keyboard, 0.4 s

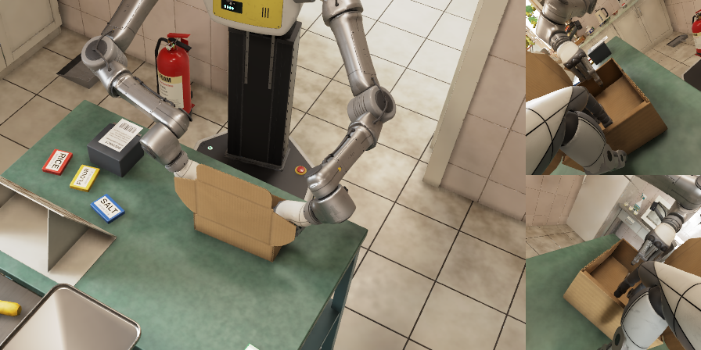R -84 1492 1203, 8 100 -4, 95 -9 -31, 53, tips 11 3 134, 16 99 135, 7 44 77, -11 44 71. L 131 1493 1104, -8 100 2, 91 8 -41, 12, tips 15 -29 134, 17 -72 135, 7 -43 75, -11 -44 71. Base. Camera 2362, 4 75 66, 100 -5 0

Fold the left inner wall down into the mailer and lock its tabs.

R> d7 r23 s1 e5 z4 middle -1 1 1 L> a3 r22 s1 z4 middle 0 -2 2
